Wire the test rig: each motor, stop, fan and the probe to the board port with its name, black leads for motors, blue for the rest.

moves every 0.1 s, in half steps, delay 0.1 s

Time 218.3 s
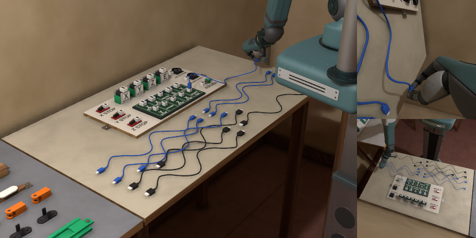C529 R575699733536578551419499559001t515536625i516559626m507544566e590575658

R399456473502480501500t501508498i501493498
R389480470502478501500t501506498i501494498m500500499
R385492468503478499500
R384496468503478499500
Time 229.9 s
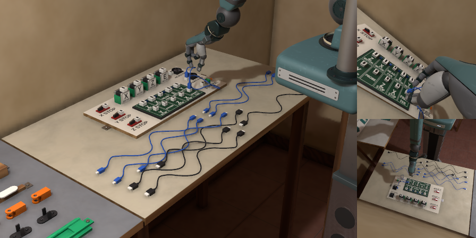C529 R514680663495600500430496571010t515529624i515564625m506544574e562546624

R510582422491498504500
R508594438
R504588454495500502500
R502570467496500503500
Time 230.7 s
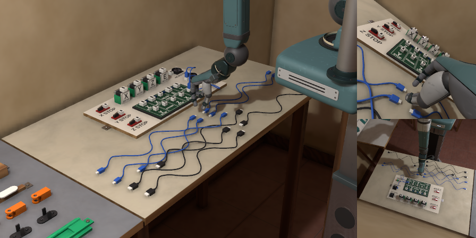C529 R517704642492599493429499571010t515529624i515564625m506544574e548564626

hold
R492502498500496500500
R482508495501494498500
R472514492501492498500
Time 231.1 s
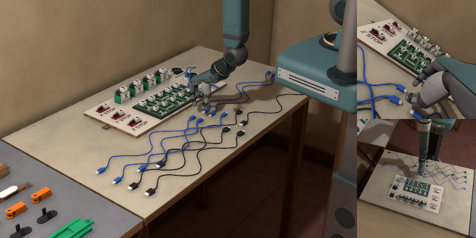C529 R516704642492599493429499570010t515529624i515564625m506544574e548564625

R471518491501492498500
R477522492
R488526493500496500500
R495530497
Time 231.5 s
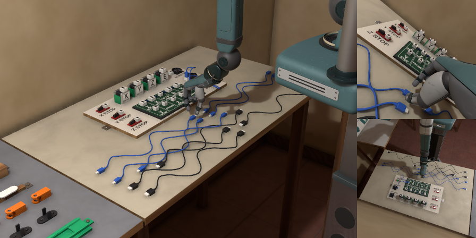C529 R511708641493600493425499567010t515529624i515564625m506544574e545568624

R499528497
R498520499
R500512500
hold
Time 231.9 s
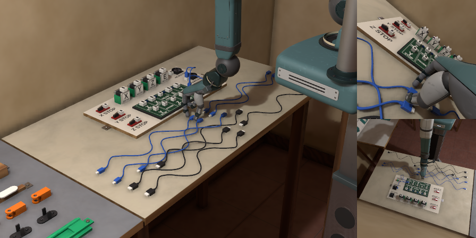C529 R510713640493600493425499566010t515529624i515564625m506544574e543573624

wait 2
Rt499504500i500496500
hold
Ri500496500
Rt500505500i501496500
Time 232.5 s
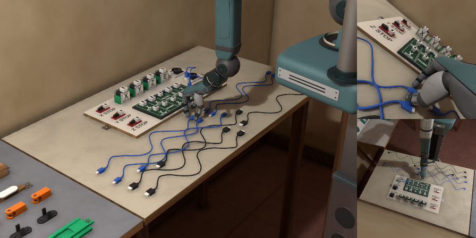C529 R511713640493600493425499566007t515531624i515562625m506544574e543573624

Rt500505500i501496500
Rt500505500i501496500
Rt500506499i500495500
Rt500505498i500497499
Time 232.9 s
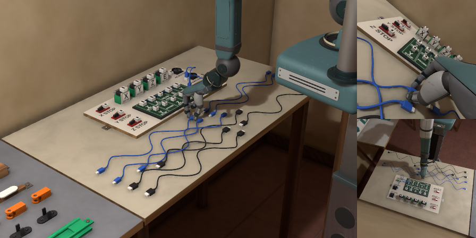C529 R511713640493600493425499566003t515533625i516558626m506544574e543573624

Rt501509497i501493497m500500497
Rt501513495i502489495
Rm500500497
Rt501513496m500500497
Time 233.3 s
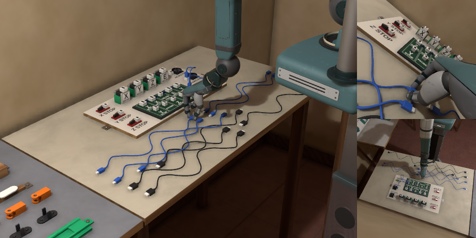C529 R511713640493600493425499566001t515534624i516557625m506544572e543573624

R500500500m500500497
R500494500m500500497
R500482500
R500470500m500500497
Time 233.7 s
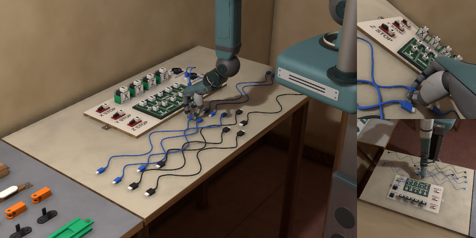C529 R510713640493600493425499566001t515535624i516557625m507544569e543573624

R500470500
hold
Rm500500497
hold
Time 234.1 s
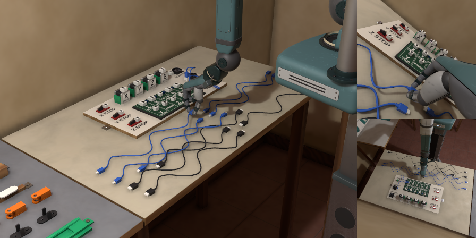C529 R510708640493600493425499566001t515535624i516557625m507544566e544568623

hold
R490488502505492498500m500501498
R479474505509484496500
R467462507514478494500
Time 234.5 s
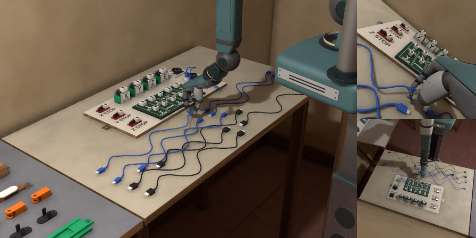C529 R510707640494600494424499565001t515535624i516557625m507544564e544568623

R461458509516474495500
R459464510517472493500
R456472511519472494500
R456478511519472494500
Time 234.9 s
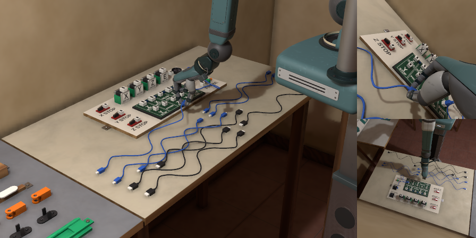C529 R503700643498600505414496550001t515535624i516557625m507545563e545562620

R457484509520470492500
R457490509520472492500
R457494509519472494500
R457498509519472494500
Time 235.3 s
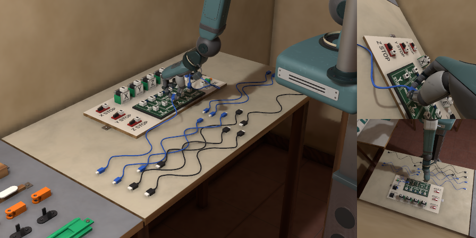C529 R494696645501598518405495531001t515535624i516557625m507545563e544561617

R457502509522472493500
R459510510522472493500
R460518508521474495500
R467526507516478495500
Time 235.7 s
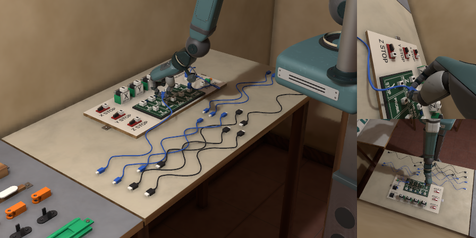C529 R485696648500595533401496511001t515535624i516557625m507545563e542564616

R477532506511486497500
R488532505505492498500
R496528507502498501500
R501522507
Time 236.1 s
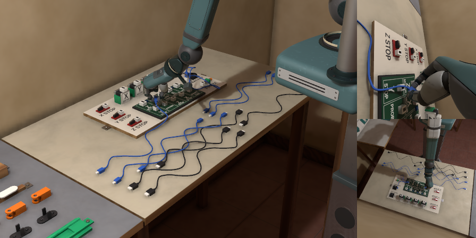C529 R480702650499591541400499499001t515535624i516557625m507545563e539571616

R501518507
R500518504500500500500
R502518501
R500518500
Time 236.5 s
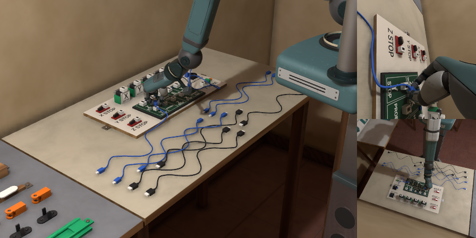C529 R480706651499591541400498500001t514535624i516557625m507545563e538575617

R501516498
R501512498
R501506498t505511497
R501496498
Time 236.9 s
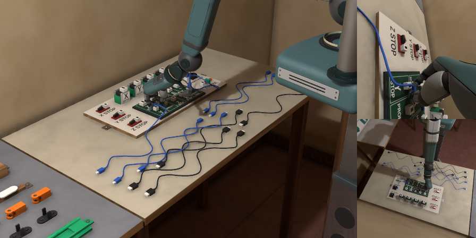C529 R480708651498591541400498500001t513535624i516557625m507545563e538577618

R501486498497502501500
R505478496491510504500
R508474493484520509500
R508474493478526511500
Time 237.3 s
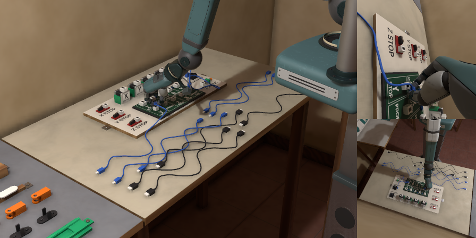C529 R480706651499592539400498503001t515535624i516557625m507545563e538574617

R506480494477528513500
R503484495479528514500
R500490496478528516500
R500494496478528516500
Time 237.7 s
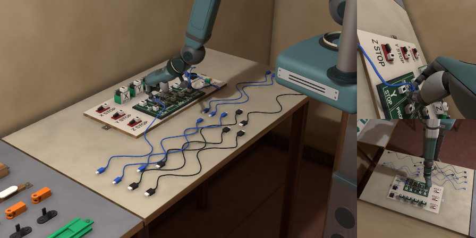C529 R481701649496597525403490522001t516535624i516557625m507545563e540570617

R497496496479528518500
R497496496481526519500
R497498496481526519500
R498500495481526519500
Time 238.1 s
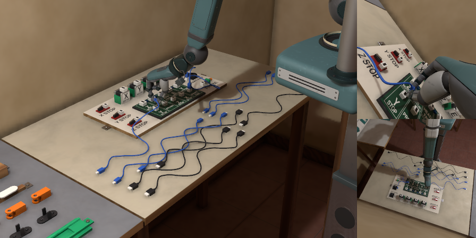C529 R480700647488599512411484542001t516535624i516557625m507545563e540570618

R498502495480524521500
R498502495482522520500
R500502496485520519500
R499500497492512511500
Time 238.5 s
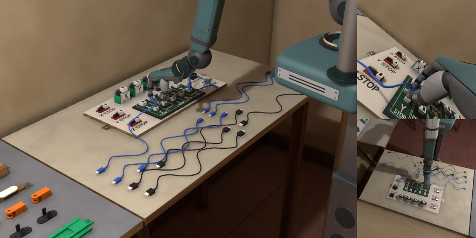C529 R479700646475597502422479559001t516535624i516557625m507545563e540572618

R501500498495504504500
R500500500
R500500500500500500500
R502502501t501513496i502488496
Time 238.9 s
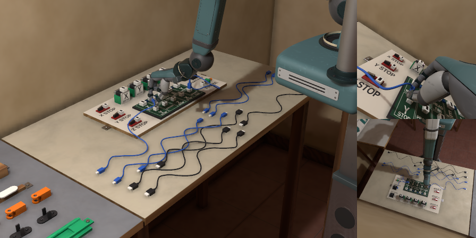C529 R479700645470595499427478565001t516535624i516557625m507545563e539573618

R504504505
R508508506500502500500t501514496
R502510501500500500500i502487495
R494510494500498500500
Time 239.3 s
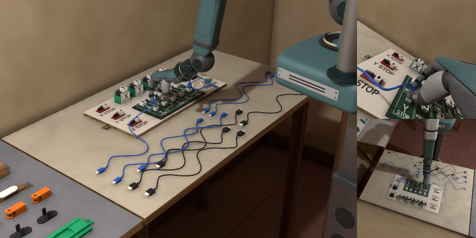C529 R480701646470595499427478565001t515535624i516557625m507545563e539573619

R487510491
R487510491500498500500
R497508489500498500500
R507506490
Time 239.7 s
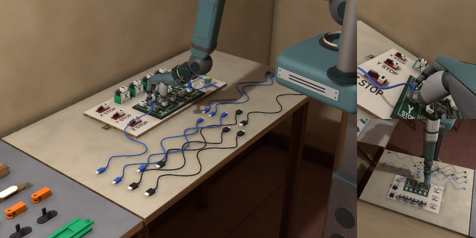C529 R478703644470595499426478564001t515535624i516557625m507545563e538575618

R504504497
R495502504
R500502504
R508502498
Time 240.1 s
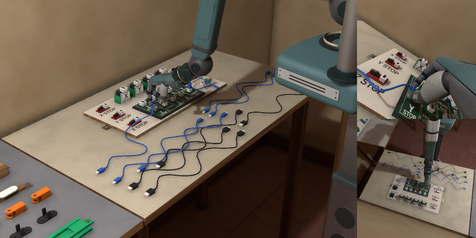C529 R478704644470595499426478564001t515535624i516557625m507545563e538576618

R504502502
R496504507
R502504505
R510504498
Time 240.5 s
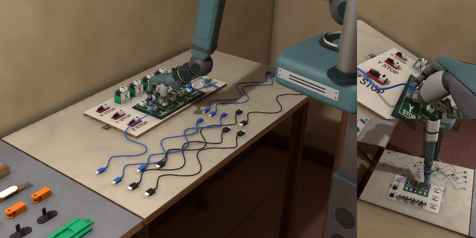C529 R478704644470595499426477564001t516535625i516557625m507545563e538576618

hold
R503504504498502499500
R502502510496502495500
R503500511494502490500
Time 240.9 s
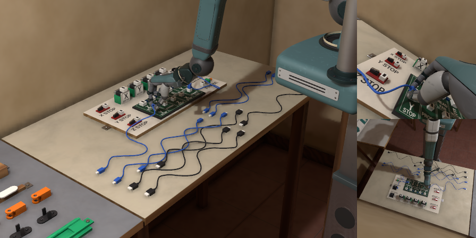C529 R479704644470595499427478564001t515535625i516557625m507545563e538576618

R507498513493502487500
R507498513491502486500
R506500514491502486500
R508502515492502485500
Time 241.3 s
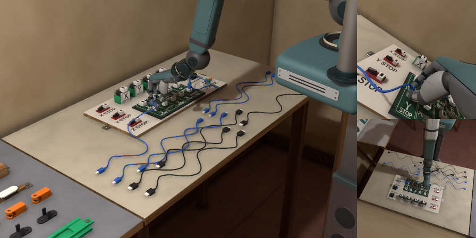C529 R480703645478597494426487566001t517535625i516557625m507545563e539573619

R508502515491502486500
R507504513494502486500
R506504510501492485500
R507502508509484487500
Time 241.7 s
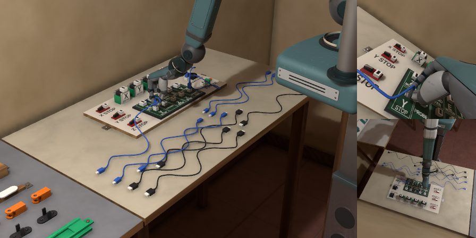C529 R481703648487599490426497567001t517535625i516557625m507545563e540571619

R504504505503494495500
R503506504494510503500
R499508502494508503500
R497510501500498500500
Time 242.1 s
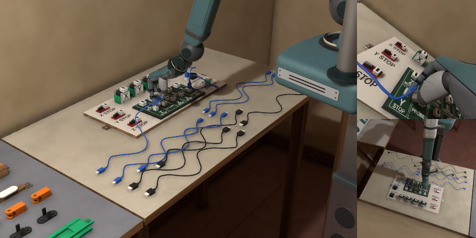C529 R481703648489599490425498566001t517535625i516557625m507545563e541571620

hold
R499508502501498498500
hold
hold
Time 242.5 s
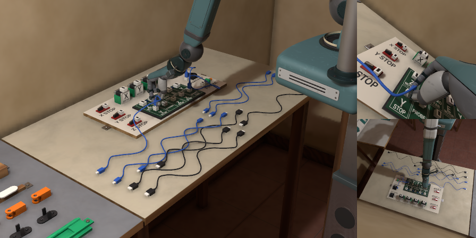C529 R480703648490599491423498564001t517535625i516556625m507545563e540571619

R502508501504494497500t500518494i503485495
R500508500505490496500t501525489i504478490
R500510500506488494500t501526489i504477489
R500512500505492496500t501526489i503476489
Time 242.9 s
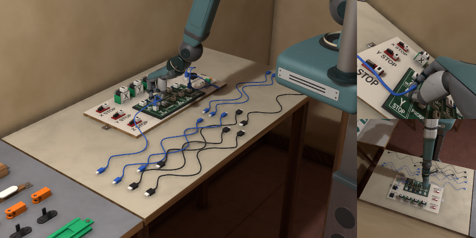C529 R480703648492599493421498561000t517536624i517557625m507545563e540571619

R502512501500502500500
R505514503494510503500
R505516503
R502518501501498498500
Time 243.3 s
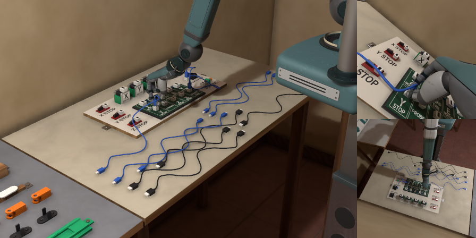C529 R480703648491599493422498562000t517536624i517557625m507545563e540572619

hold
hold
hold
hold
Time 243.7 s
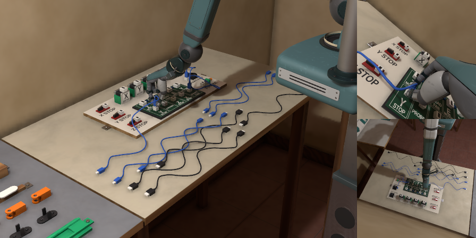C529 R480704648492599494421497561000t517536624i517557625m507545563e540572619

R505510503495506502500t501521492i503478491
R507508504491514504500t500519493i502481492
R507508508488522510500t500517494i502482493
R507508508488522510500t500516494i503483493
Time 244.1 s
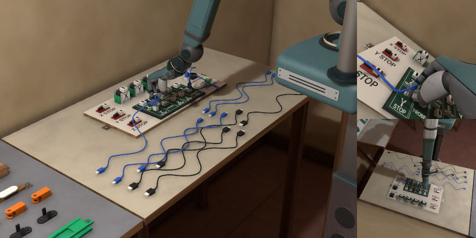C529 R481704648489599490425498566000t517536624i516557625m507545563e540572620

R504508505496506503500t500515495i503484494
R503508499506488492500
R502508496513476489500t501514495i503485494
R502510496513478489500
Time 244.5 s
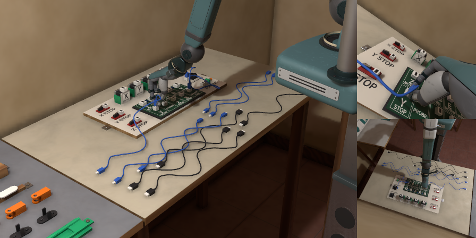C529 R481704648489599490425498566001t516536624i516557625m507545563e541572620

R503510499502494496500t501514496
R505510503494512503500i501486495
R505510503490516506500
R504512502493512505500
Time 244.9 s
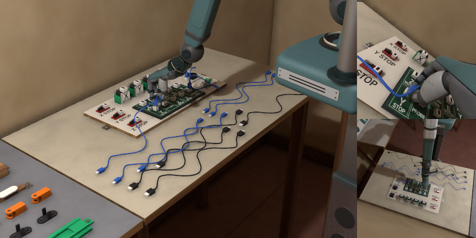C529 R481704648489599491424498565001t517535624i516557625m507545563e540572620

R502510501496508503500
R502510501497504501500
hold
hold
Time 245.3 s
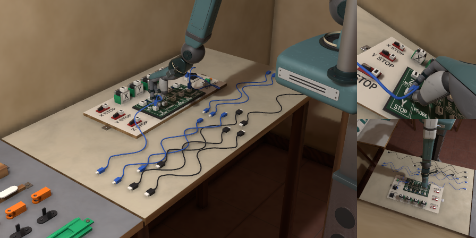C529 R481704648486598489427498569001t516535625i516557625m507545563e541572620

R498510499506488494500t502525490i504477490m500500501
R496512495513478489500t504537481i507465480
R496514495513478489500t505541477i508462476
R497516496506486492500
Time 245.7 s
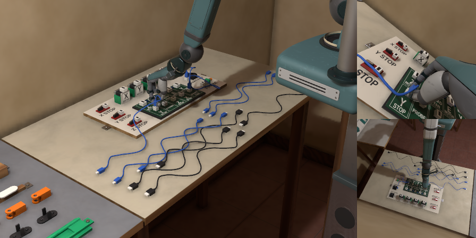C529 R480704648491599493421497561000t516536624i517557625m507545563e540572620

R500518500498500499500m500500499
R504520502494510503500
R503524499498502499500
R501526498506490494500
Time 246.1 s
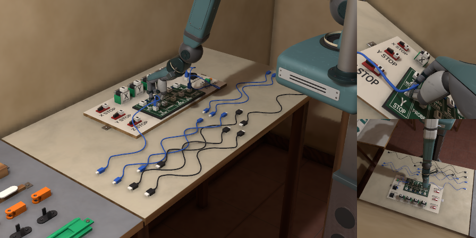C529 R480704648491599493421497562000t516537624i516557625m507545563e540573619

R501526498503492495500
R503522499498502499500
R503524499
R503524499497502501500
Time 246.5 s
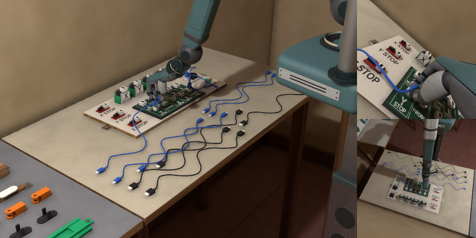C529 R480705648493600494420497560000t516537624i516557625m507545563e540573619

hold
hold
R502510501492510502500t503531485i506470484
R501500503487518507500t501511496i502489496
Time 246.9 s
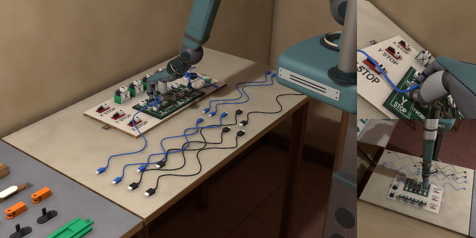C529 R480705648491599494420497561000t516537624i516557625m507545563e540574620

R501494503490516506500t500499500i500501500
R500488500t501497500i500503500
R500474500t501496500i499505500
R500458500t501494500i499506500m500499505
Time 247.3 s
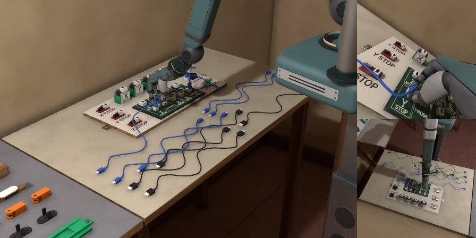C529 R480704648488599489426498567004t515534624i516560625m507545563e540572620

R499442497t500495500m500499504
R498430492499500502500t499497500i499502500m500499508
R492416480498500504500t499500500m500500505
R487414464495500504500
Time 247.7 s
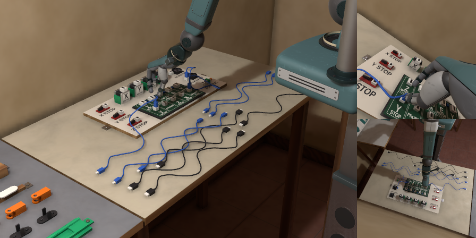C529 R480691647486598489426497567011t515529624i515565625m507544569e543563617

R479434437494500508500m499500502
R471462414491500513500m499500502
R466488403488500514500
R465502400487500516500m500500502
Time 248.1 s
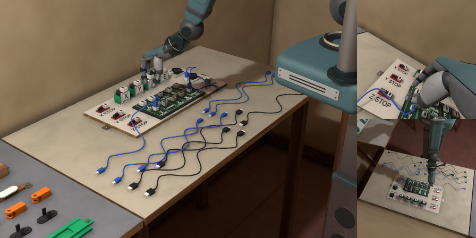C529 R475679633480597484426496568010t515529624i515564625m506544572e546552610

R466516398485498515500m500500502
R468526399485498515500
R467534401485498515500
R468540403486498513500m500500501
